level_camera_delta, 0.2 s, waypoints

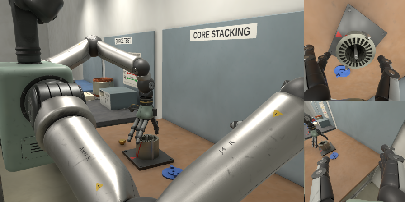R 286 198 602, 13 33 94, 99 4 -15, 126, tips 0 -75 145, 23 74 147, 0 74 147, -23 74 147. L -23 389 1073, 2 100 0, 60 -1 80, 123, tips 0 71 145, 23 -97 134, 0 -69 147, -23 -95 135. Base. Camera 499, 0 21 98, 100 1 0

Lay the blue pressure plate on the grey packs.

R500500500500500500500 L520480470501485491499i500495496m500499500r500494495 B500500499
